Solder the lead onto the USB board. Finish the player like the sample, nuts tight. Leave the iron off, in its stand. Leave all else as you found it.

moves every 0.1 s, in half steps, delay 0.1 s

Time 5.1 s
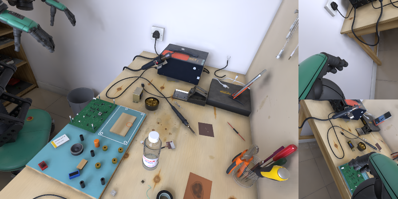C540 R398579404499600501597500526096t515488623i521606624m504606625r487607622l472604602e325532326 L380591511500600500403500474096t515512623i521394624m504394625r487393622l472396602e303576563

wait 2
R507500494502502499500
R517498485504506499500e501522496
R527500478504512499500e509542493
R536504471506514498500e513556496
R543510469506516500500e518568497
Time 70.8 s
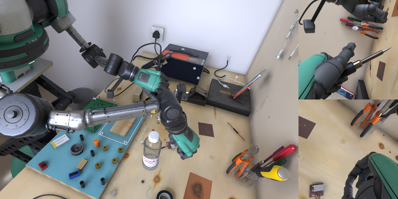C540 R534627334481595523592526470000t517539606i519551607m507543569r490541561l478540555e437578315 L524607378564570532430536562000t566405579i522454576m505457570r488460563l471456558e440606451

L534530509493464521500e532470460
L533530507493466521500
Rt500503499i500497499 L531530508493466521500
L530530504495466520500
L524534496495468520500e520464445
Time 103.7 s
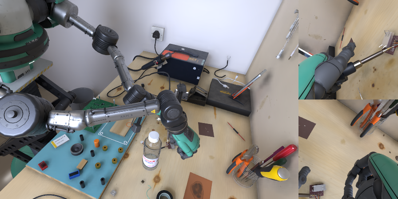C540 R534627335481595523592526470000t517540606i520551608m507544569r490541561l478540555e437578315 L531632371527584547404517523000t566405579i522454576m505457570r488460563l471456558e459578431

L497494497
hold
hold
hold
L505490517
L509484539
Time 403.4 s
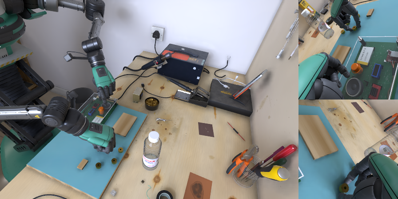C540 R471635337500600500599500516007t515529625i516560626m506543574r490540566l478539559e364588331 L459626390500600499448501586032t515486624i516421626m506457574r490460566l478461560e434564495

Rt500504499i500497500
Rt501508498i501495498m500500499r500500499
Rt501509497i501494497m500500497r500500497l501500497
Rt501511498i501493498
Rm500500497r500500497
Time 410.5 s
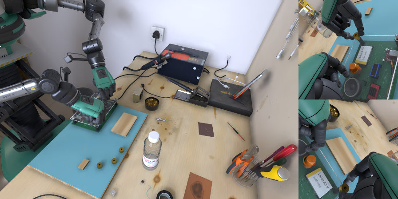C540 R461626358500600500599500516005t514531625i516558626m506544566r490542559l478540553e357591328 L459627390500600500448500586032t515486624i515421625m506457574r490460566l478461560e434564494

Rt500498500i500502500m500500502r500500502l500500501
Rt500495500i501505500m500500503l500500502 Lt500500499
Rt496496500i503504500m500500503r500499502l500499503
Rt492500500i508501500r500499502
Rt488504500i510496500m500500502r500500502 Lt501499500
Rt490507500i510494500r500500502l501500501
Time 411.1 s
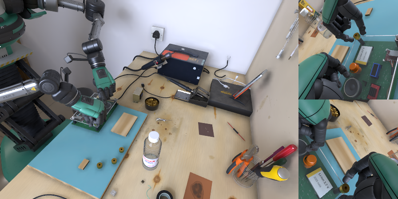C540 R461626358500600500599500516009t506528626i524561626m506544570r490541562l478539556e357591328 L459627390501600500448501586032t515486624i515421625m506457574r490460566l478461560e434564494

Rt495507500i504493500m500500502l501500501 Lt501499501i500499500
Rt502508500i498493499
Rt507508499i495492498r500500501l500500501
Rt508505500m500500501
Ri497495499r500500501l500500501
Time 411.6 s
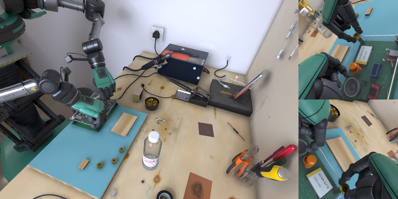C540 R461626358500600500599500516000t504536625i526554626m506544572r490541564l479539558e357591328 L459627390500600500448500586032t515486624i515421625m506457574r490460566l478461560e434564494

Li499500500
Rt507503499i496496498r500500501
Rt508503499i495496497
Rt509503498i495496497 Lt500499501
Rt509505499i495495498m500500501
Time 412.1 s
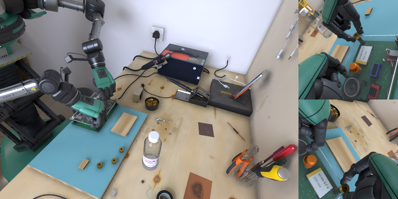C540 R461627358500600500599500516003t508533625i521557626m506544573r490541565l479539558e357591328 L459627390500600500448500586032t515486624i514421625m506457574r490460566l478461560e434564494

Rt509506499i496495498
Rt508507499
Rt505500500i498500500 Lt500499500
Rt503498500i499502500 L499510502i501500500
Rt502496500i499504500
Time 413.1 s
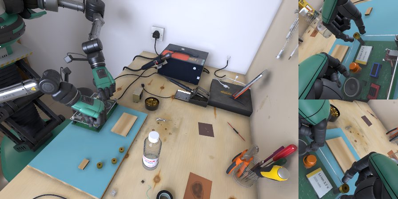C540 R461626358500600500599500516009t506528626i523561626m506544574r490541565l478539559e357591328 L459627390501600500448500586032t515486624i515421625m506457574r490460566l478461560e434564494

Rt499507499i501493499 Lt501499500
Rt504508500i496492499 Li499500500
Rt507508500i495492499
Rt507504500i496495499
Lt501499501
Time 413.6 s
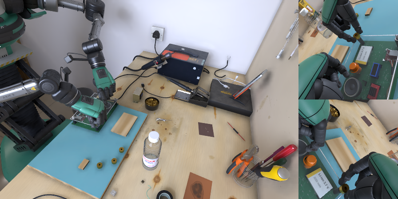C540 R461626358500600500599500516000t504536626i526554626m506544574r490541565l478539559e357591328 L459627390501600500448500586032t515486624i515421625m506457574r490460566l478461560e434564494

Rt507503499i496495497
Rt508503499i496496497
Rt509504499i495496498
Rt509504499i495495498
Rt509505499i495494498 Lt500499500i501500500
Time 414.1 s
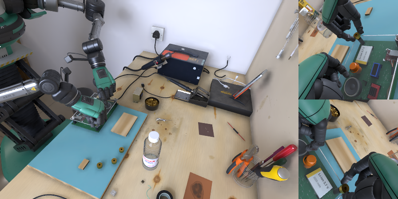C540 R461626358500600500599500516003t509533625i520558626m506544574r490541565l478539559e357591328 L459627390500600500448500586032t515486624i514421625m506457574r490460566l478461560e434564494

Rt509506499
Rt507507498i499493498
Rt503499500i499501500
Rt502496500i500504500
Rt501496500
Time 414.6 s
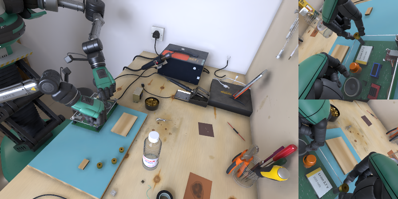C540 R461626358500600500599500516008t515529626i515560626m506544574r490541565l478539559e357591328 L459627390500600500448500586032t515486624i515421625m506457574r490460566l478461560e434564494

Rt496498500i503503500
Rt490501500i508499500
Rt487505500i511496500 Lt499499501
Rt489507499i510494499
Rt496507499i504493499
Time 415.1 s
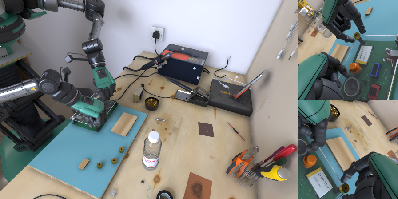C540 R461626358500600500599500516005t502531626i527558626m506544574r490541565l478539559e357591328 L459627390500600500448500586032t515485625i515421625m506457574r490460566l478461560e434564494

Rt503508500i498493499
Rt507508500i495492499
Rt508505500 Lt500500499
hold
Rt507503500i497496498
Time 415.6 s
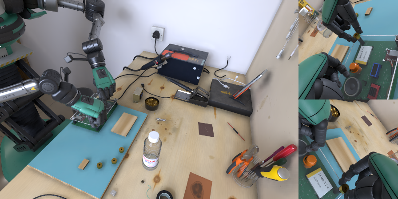C540 R461626358500600500599500516000t505536626i526554626m506544574r490541565l478539559e357591328 L459627390500600500448500586032t515486624i515421625m506457574r490460566l478461560e434564494

Rt507503499i496496497 L499510502
Rt508503499i495496498
Rt509504499i495496498 L501512502i499500500
Rt509505499i495495498
Rt509506498
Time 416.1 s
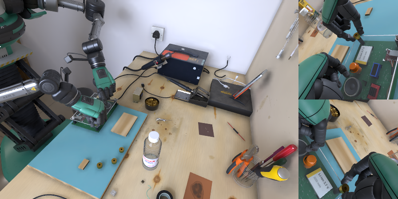C540 R461626358500600500599500516004t510532626i519558626m506544574r490541565l478539559e357591328 L459627390500600500448500586032t515486624i515421625m506457574r490460566l478461560e434564494

Ri498494498
Rt504500500i498500500
Rt503497500i498503500 Lt500499501
Rt502496500i499505500 Li500500501
Rt499497499i502503499
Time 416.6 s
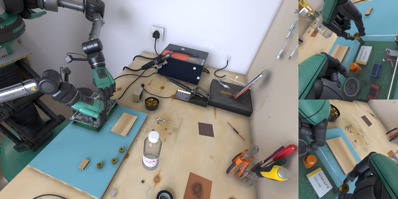C540 R461626358500600500599500516009t515528626i515561626m506544574r490541565l478539559e357591328 L459627390500600500448500586032t515486624i515421625m506457574r490460566l478461560e434564494

Rt493500500i507501500
Rt488504500i511497500 L499512502
Rt488507500i511494500
Rt493507499i506493499 Li501499499
Rt501507500i500493499
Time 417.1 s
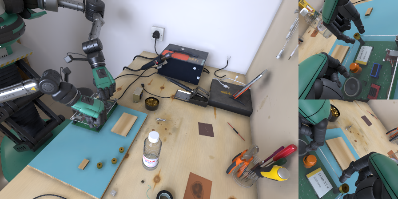C540 R461626358500600500599500516003t502533625i529557626m506544574r490541565l478539559e357591328 L459627390501600500448500586032t515486625i515421626m506457574r490460566l478461560e434564494

Rt506508500i496492499
Rt507507499i495493498
Rt506504500i496495499 Lt500500499
Ri496496498 Li499501500
Rt507503500i496496498
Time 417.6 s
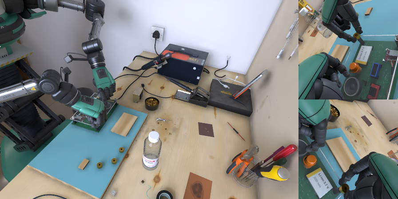C540 R461626358500600500599500516000t505535626i525554626m506544574r490541565l478539559e357591328 L459627390500600500448500586032t515486624i515420625m506457574r490460566l478461560e434564494

Rt508503499i496496498
Rt509504499i495496498
Rt509504498i495496497 L501512502t500499501i500500501
Rt509506498i496495497
Rt508507498
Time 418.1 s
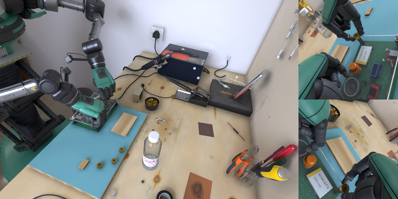C540 R461627358500600500599500516005t511531625i518558626m506544574r490541565l478539559e357591328 L459627389501600500448500586032t515486624i515421626m506457574r490460566l478461560e434564494

Rt507507498i499493498 Lt501499500
Rt504498500i499501500 Lt501499500
Rt503496500i499504500 L499512504
Rt501496500 Li500499500
Rt495498500i504502500
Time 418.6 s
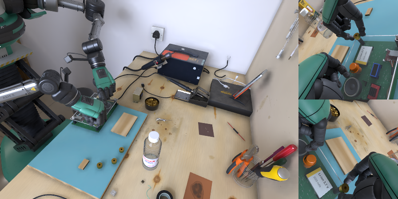C540 R461626358500600500599500516010t515528625i516561626m506544574r490541565l478539559e357591328 L459627390501600500448501586032t515486624i515421626m506457574r490460566l478461560e434564494

Rt489502500i509499500
Rt487506500i512495500
Rt491508500i509493500
Rt498508499i503493499 Li500500499
Rt504508499i497492498
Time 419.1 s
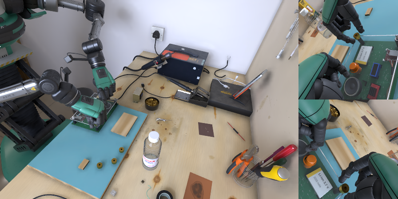C540 R461626358500600500599500516001t502534625i529555626m506544574r490541565l478539559e357591328 L459627390501600500448500586032t515485624i515421625m506457574r490460566l478461560e434564494

Rt507508499i495492498
Rt507504500i496495499 Lt500500501
Rt507503500
Rt507503500i496496498 Li500500501
Rt508503500i495496498
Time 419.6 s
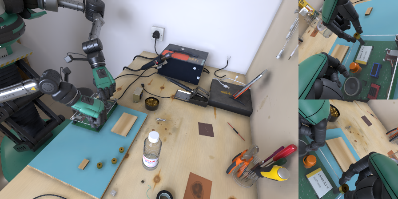C540 R461626358500600500599500516000t505535625i525555626m506544574r490541565l478539559e357591328 L459627390500600500448500586031t515485625i515421625m506457574r490460566l478461560e434564494

Rt509503499i495496497
Rt509504499i495495498
Rt509505498i496494498 Lt500501500
Ri497494498
Rt506507498
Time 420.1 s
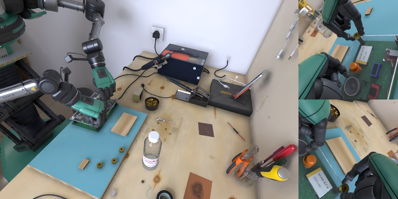C540 R461626358500600500599500516005t512531625i518558626m506544574r490541565l478539559e357591328 L459627390500600500448500586032t515485625i515421626m506457574r490460566l478461560e434564494

Rt503499500i498501500 Li500500499
Rt503497500i499504500
Rt502496500i499504500 Lt500501500
Rt497497500i502503500
Rt491500500i507500500 Li500500501
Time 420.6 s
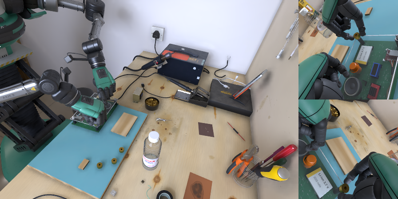C540 R461626358500600500599500516010t515528625i516562626m506544574r490541565l478539559e357591328 L459627390500600500448500586031t515485625i515421625m506457574r490460566l478461560e434564494

Rt487504500i511496500 Lt500501500
Rt489507500i511494500
Rt495507499i505493499
Rt502508499i499493498
Rt506508499i495492498
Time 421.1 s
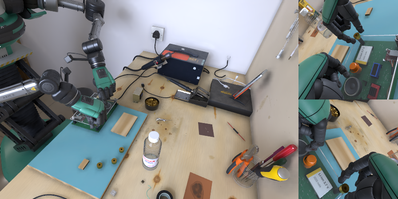C540 R461626358500600500599500516000t502535625i528554625m506544574r490541565l478539559e357591328 L459627390501600500448500586032t515486624i515421626m506457574r490460566l478461560e434564494

Rt508505500 Lt500501500
hold
Rt507503500i497496498
Rt507503500i496496498
Rt508503499i495496498 Li500499499
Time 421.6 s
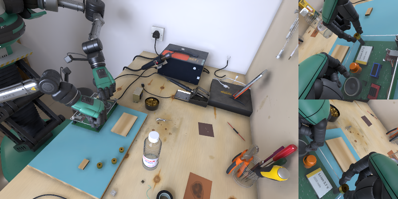C540 R461626358500600500599500516000t506535625i524555626m506544574r490541565l478539559e357591328 L459627390501600500448500586032t515486624i515421626m506457574r490460566l478461560e434564494

Rt509503499i495496498
Rt509504499i495495498
Rt509506499i496495498
Rt508507498 Li500500501
Rt504500500i498501500
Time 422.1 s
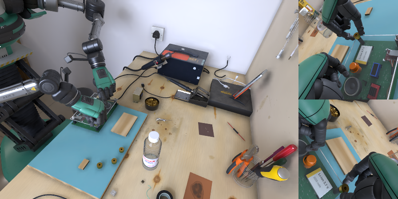C540 R461626358500600500599500516005t512531626i517558626m506544574r490541565l478539559e357591328 L459627390500600500448500586032t515486624i515420625m506457574r490460566l478461560e434564494

Rt503498500i499503500
Rt502496500i499505500
Rt500497499i501503499 Lt499501500
Rt494499500i506501500
Rt489503500i510497500
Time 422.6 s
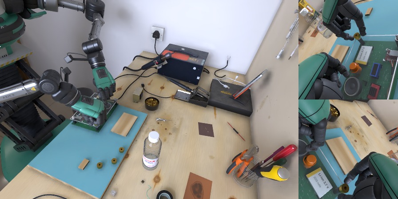C540 R461626358500600500599500516011t515527625i516562625m506544574r490541565l478539559e357591328 L459627390501600500448500586032t515486624i515420626m506457574r490460566l478461560e434564494

Rt487506500i511494500 Li500501499
Rt492507500i507494500
Rt499508499i501494499
Rt505508499i496493498 Li500499501
Rt507508499i495492498 Lt500501501i500499501
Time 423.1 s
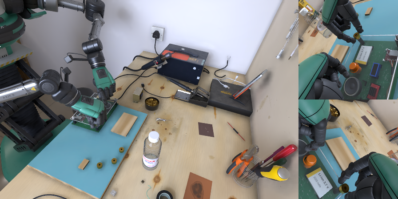C540 R461626358500600500599500516000t503536625i527554625m506544574r490541565l478539559e357591328 L459627390500600500448500586032t515486624i515421625m506457574r490460566l478461560e434564494

Rt506504500i496495499
Rt506503500
Rt507503500i497496498
Rt508503499i496496498
Rt509503499i496496498
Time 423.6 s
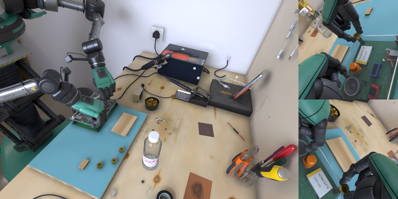C540 R461626358500600500599500516000t506534625i523556626m506544574r490541565l478539559e357591328 L459627390500600500448500586031t515485625i515421626m506457574r490460566l478461560e434564494

Rt509504499i495496498 Li500499500
Rt509505499i495495498
Rt509506499
hold
Rt504499500i499501500
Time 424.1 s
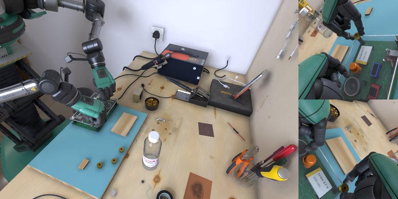C540 R461626357500600500599500516005t513531626i516558626m506544574r490541565l478539559e357591328 L459627390500600500448500586032t515486625i515421626m506457574r490460566l478461560e434564494

Rt503496500i500504500
Rt502496500i500504500
Rt497498499i503503499 Lt500502500
Rt490501500i508499500 Li500499499
Rt487505500i511496500
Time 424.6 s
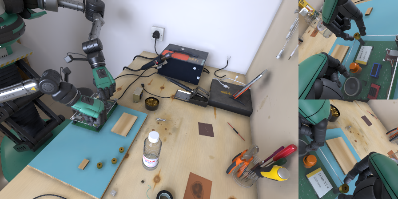C540 R461626358500600500599500516011t511527625i519562626m506544574r490541565l478539559e357591328 L459627390500600500448500586032t515486625i515421625m506457574r490460566l478461560e434564494

Rt489506500i510494500 Li500499500
Rt497507499i504493499 Li500500501
Rt503508500i498492499
Rt507508499i495492498 Li500501500
Rt507505500
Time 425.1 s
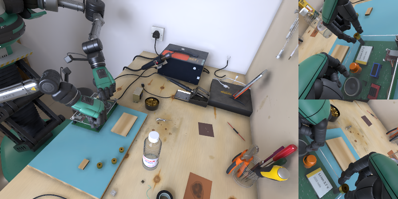C540 R461626358500600500599500516000t503536625i527554626m506544574r490541565l478539559e357591328 L459627390500600500448500586032t515486624i515420626m506457574r490460566l478461560e434564494

Rt507504500 Li500501500
Ri496495498
Rt508503499i496496498 Lt499501500i500501500
R500502500t509503499i495496498
Rt509504499i495495498
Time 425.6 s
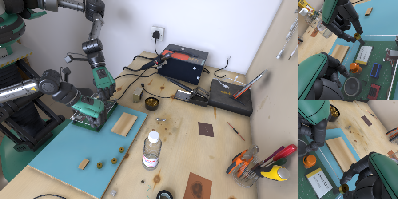C540 R461626358500600500599500516001t507534625i523557626m506544574r490541565l478539559e357591328 L459627390500600500448500586032t515486624i515421625m506457574r490460566l478461560e434564494

Rt509505499i495495498
Rt508506498
Rt508507498i498493498 Lt500501500
Rt504500500i498500500
Rt503497500i499503500
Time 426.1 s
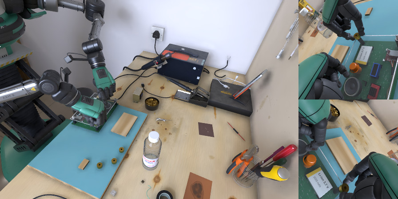C540 R461627358500600500599500516006t514531626i516559626m506544574r490541565l478539559e357591328 L459627390501600500448500586032t515486624i515421625m506457574r490460566l478461560e434564494

Rt502496500i499504500
Rt499497499i502503499
Rt493499500i507501500
Rt488503500i511497500 Lt499500500
Rt488506500i511494500
